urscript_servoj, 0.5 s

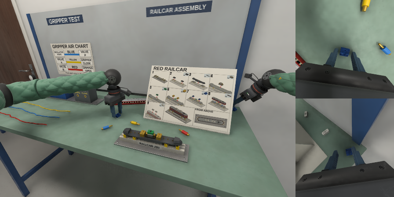R joints 84 44 -88 72 -70 56 -40, 1014 -283 58, 30 53 -79, 87 -50 0, 43. L joints 66 60 -69 117 79 -96 -42, 684 315 20, 0 0 -100, -100 10 0, 42. Torso joints 631. Base. Camera 156 -158 405, 81 42 -40, 45 -89 -3
servoj([1.4722, 0.7726, -1.5355, 1.2552, -1.2184, 0.9693, -0.7063]) # right
rq_move(156) # right
servoj([1.1584, 1.0483, -1.1981, 2.0368, 1.3837, -1.6679, -0.7276]) # left
rq_move(159) # left
set_torso([0.631])
set_base([0.000, 0.000, 0.0000])

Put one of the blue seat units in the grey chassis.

servoj([1.1503, 1.0491, -1.2012, 2.0349, 1.3769, -1.6593, -0.7300]) # left
rq_move(214) # left
